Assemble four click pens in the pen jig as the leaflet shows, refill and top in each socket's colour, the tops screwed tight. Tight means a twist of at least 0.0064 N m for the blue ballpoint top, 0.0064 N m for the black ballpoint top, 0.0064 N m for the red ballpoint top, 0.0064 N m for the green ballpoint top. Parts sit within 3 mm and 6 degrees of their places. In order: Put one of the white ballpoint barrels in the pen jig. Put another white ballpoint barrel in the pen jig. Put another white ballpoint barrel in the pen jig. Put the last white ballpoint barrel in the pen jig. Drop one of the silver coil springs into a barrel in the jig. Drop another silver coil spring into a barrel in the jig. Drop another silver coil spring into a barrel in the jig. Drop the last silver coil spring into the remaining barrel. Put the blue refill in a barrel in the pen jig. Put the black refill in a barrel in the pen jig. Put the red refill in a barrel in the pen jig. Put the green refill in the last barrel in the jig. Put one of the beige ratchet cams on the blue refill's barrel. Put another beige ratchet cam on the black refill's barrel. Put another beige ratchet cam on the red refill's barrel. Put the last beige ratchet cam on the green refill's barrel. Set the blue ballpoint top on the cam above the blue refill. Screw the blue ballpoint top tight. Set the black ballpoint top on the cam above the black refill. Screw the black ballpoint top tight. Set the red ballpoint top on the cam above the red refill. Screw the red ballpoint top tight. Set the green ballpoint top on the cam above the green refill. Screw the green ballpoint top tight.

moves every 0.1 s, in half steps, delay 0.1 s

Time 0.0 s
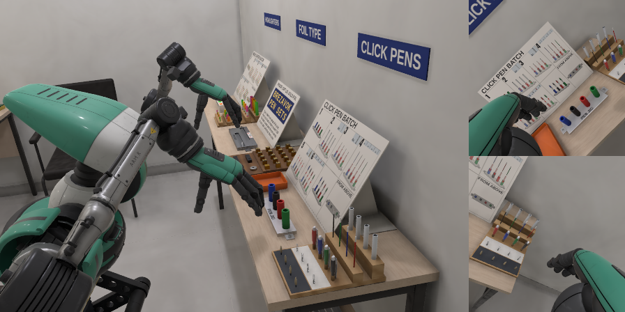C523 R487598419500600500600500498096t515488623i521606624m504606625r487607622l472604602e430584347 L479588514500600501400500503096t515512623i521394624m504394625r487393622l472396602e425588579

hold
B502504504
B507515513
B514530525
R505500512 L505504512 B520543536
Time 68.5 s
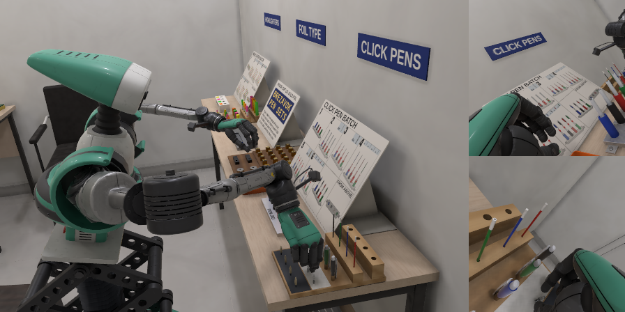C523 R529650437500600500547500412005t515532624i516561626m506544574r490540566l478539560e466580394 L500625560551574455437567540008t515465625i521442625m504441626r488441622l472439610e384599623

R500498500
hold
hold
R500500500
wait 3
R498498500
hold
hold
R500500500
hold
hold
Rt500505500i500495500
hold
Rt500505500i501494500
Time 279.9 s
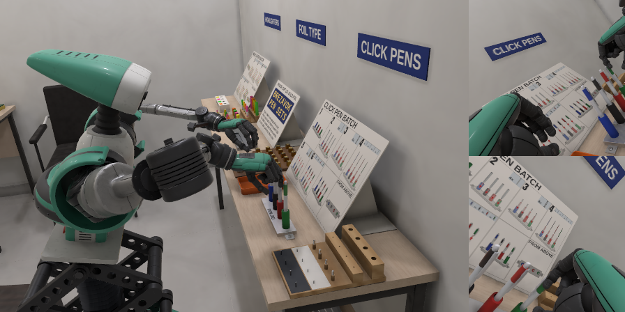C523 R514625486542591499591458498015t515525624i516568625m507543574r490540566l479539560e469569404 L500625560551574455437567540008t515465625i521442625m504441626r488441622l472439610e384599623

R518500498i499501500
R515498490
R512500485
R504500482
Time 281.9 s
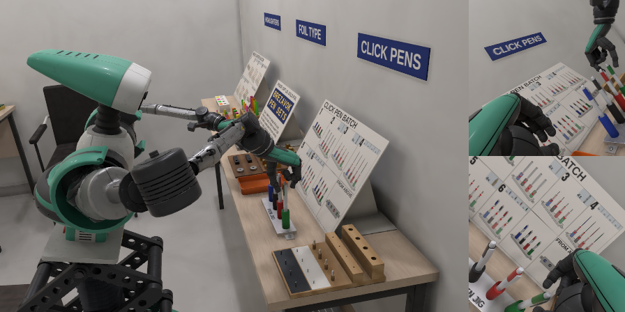C523 R521624485503600501594497533015t515526624i515568625m507543574r490540566l479539560e464571396 L500625560551574455437567540008t515465625i521442625m504441626r488441622l472439610e384599623

R502498498t500504500i500495500
R502498498t500504500i500494500
Rt500504500i501494500
Ri501494500
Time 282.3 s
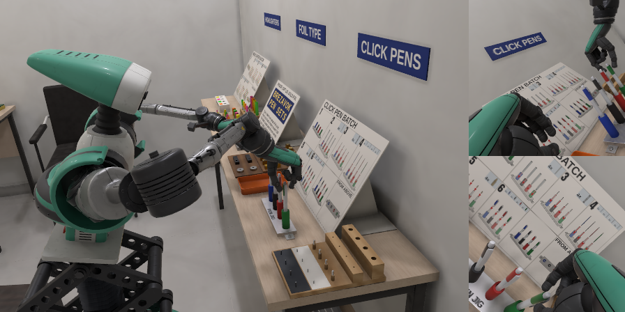C523 R522624485503600501594497533008t515530624i515563626m507543574r490540566l479539560e464571396 L500625560551574455437567540008t515465625i521442625m504441626r488441622l472439610e384599623

Rt500504500i501494500
Rt500504500i501494500
Rt500502500
R500502500t500503499i500495498m500500499
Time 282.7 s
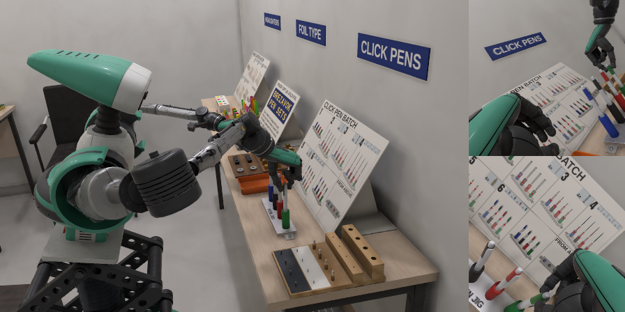C523 R522624484503600501594497533002t515533624i516557626m506543574r490540566l479539560e464571396 L500625560551574455437567540008t515465625i521442625m504441626r488441622l472439610e384599623

R500504500t501507498i501493497m500500497r500500497l500500498
R500506500
R500506500t501510498i501492498m500500497r500500497l501500497
R500508500t501507498i501494498m500500497r500500497
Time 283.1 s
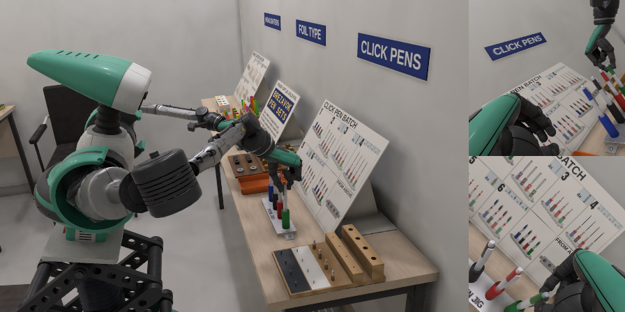C523 R522624485503600501594497533000t515534624i516554625m506543572r490540564l479539558e464571396 L500625560551574455437567540008t515465625i521442625m504441626r488441622l472439610e384599623

Rt500505499m500500497r500500497l501500497
R498508500t500506498m500500497
R498508500500506500500t501507498i501493498m500500497r500501498l500501498
R500506500502532500500t501508498i501492498m500500497r500501498
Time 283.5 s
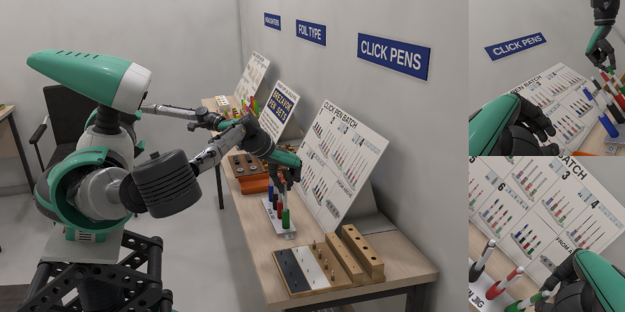C523 R522625485503600501594497533000t515535624i516554625m507544568r491540561l479539555e465572396 L500625560551574455437567540008t515465625i521442625m504441626r488441622l472439610e384599623

R500504500502560502500t501509498i501491497m500500497l500501498
R500504500502578502500t502510497i502490496r499501498
R500504502502584500500m500501498l500501498
R500504502502584500500t503510497m500501498r499501498
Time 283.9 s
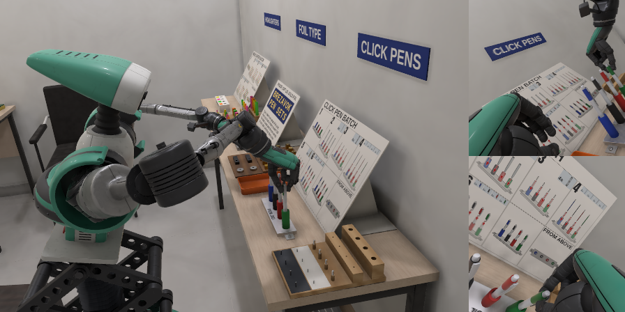C523 R522625484503600502600498499000t514535624i516553625m507544565r490541559l479540553e468569402 L500625560551574455437567540008t515465625i521442625m504441626r488441622l472439610e384599623

R498504502502584500500i501491497
R500504502500584502500
R500504502500578502500t506510497r500501499l500501499
R500504504500552500500
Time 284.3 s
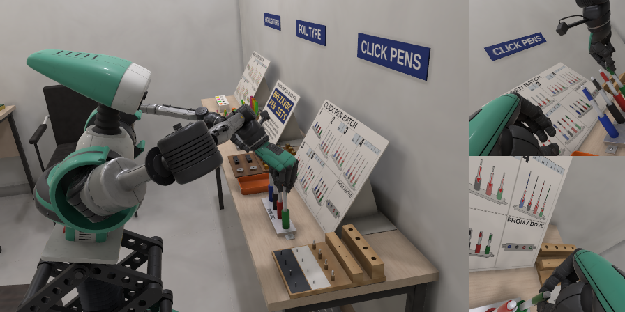C523 R521625484503600502583498445000t512535624i516554625m507545563r490541557l479541552e474566416 L500625559551574455437567540008t515465625i521442625m504441626r488441622l472439610e384599623

R500504502500522500500
Rt508509498r500501499
R502504502
hold
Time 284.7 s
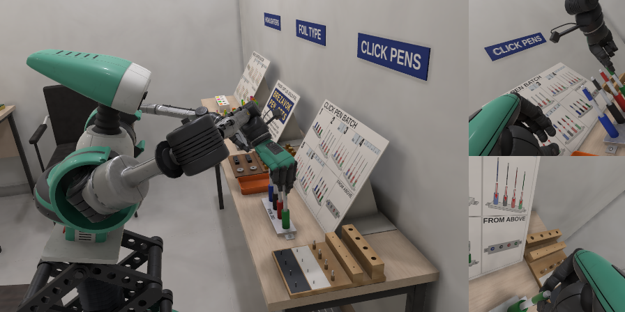C523 R521625484503600501569499427000t513536624i516554626m507545563r490542556l478542551e476566421 L500625559551574455437567540008t515465625i521442625m504441626r488441622l472439610e384599623

Re497492506
hold
Rt503507498i501493498
Rt501502499i500498499
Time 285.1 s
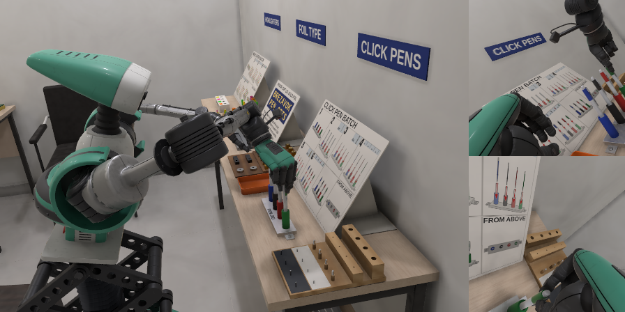C523 R521625484503600501569499427000t515535624i516554626m507545563r490543556l478542551e476565422 L500625560551574455437567540008t515465625i521442625m504441626r488441622l472439610e384599623

R502502500t500499500i500501500
Rt500499500i500501500
Rt501498500i500502500
Rt501498500i500502500
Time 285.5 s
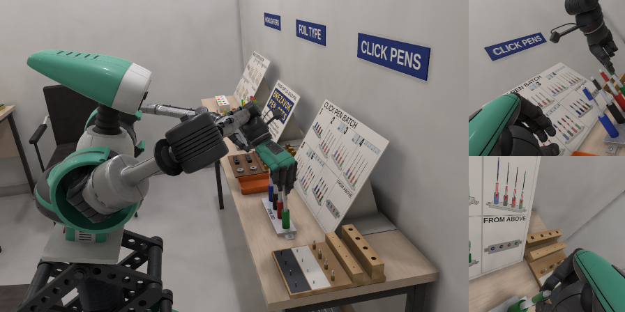C523 R521625484503600501569499427001t514534624i516556626m507545563r490543556l478542551e476565422 L500625560551574455437567540008t515465625i521442625m504441626r488441622l472439610e384599623

R500496500t501494500i499507499m500500502r500499501l500499501
R500480500t501488500i499513499m500498504r500499502
R498460500t501485500i499517500m500499507r500500505l501498505
R493438489t500484500i499517500m500500504r500499504l501499504
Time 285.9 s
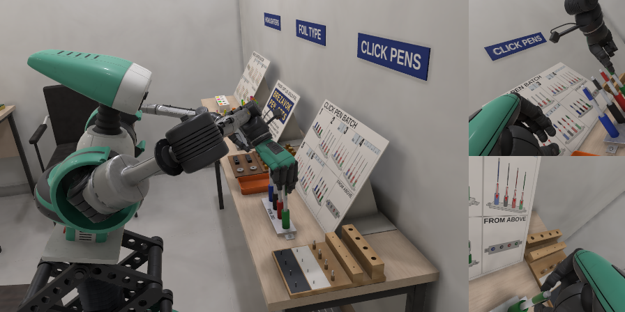C523 R521624484503600501569499427011t515528624i516562625m507544565r490542557l478541551e476564422 L500625560551574455437567540008t515465625i521442625m504441626r488441622l472439610e384599623

R487428474t500491500m500500506r500499507l501499506
R472436446500500502500t500497500m500500505
R461454423r500499504l500499504e458488427
R454464410500498504500r500500502
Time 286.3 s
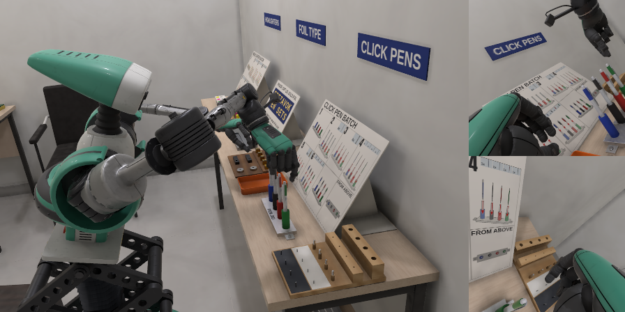C523 R519612479503600501569499427032t515514624i515579625m507543572r490541564l479540558e471561416 L500625560551574455437567539008t515465625i521442625m504441626r488441622l472439610e384599623

R452466408
R454470414498498504500r500500501
R459474423
R469480440498500504500
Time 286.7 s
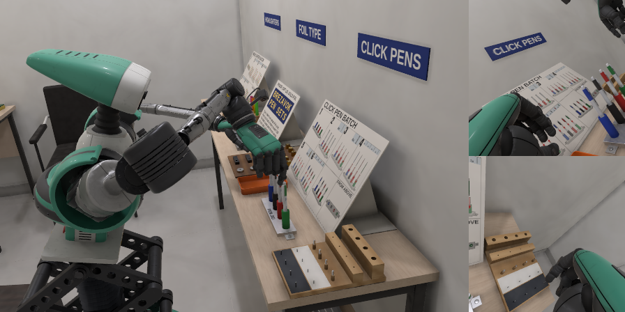C523 R510605461501600501570500428032t515514624i515579625m507543574r490540566l478539560e461562399 L500625560551574455437567540008t515465625i521442625m504441626r488441622l472439610e384598623

R479486457
R488492479
R495496491
hold
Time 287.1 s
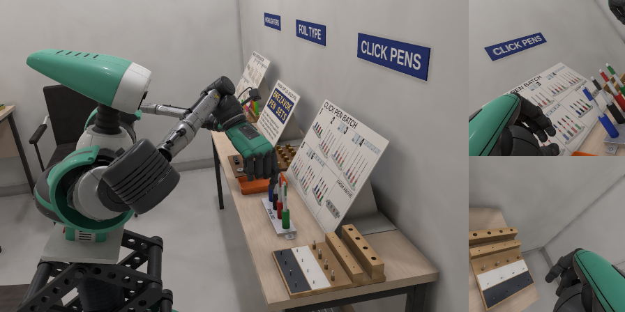C523 R505602452500600500570500428032t515514624i515579625m507543574r490540566l478539560e456565391 L500625560551574455437567540008t515465625i521442625m504441626r488441622l472439610e384598623

hold
hold
hold
hold
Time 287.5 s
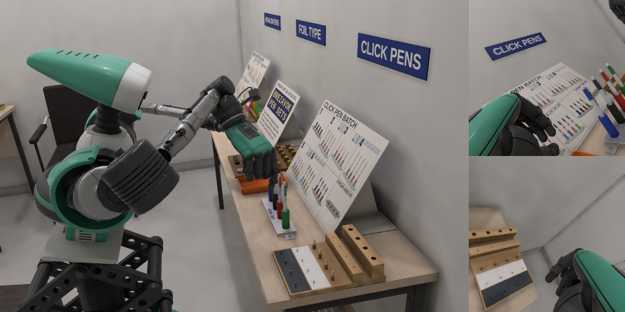C523 R505601452500600500570500428032t515514624i515579625m507543574r490540566l478539560e456565391 L500625560551574455437567540008t515465625i521442625m504441626r488441622l472439610e384598623

hold
hold
R500500500
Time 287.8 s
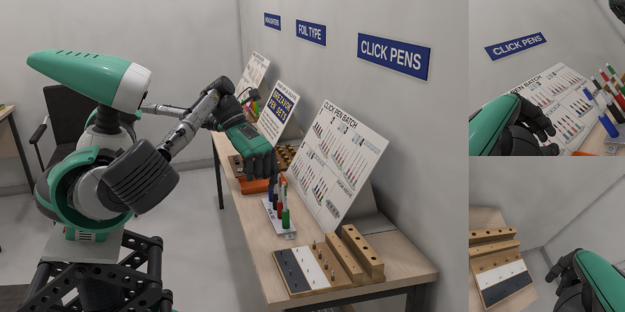C523 R505601452500600500570500428032t515514624i515579625m507543574r490540566l478539560e456565391 L500625560551574455437567540008t515465625i521442625m504441626r488441622l472439610e384598623

done
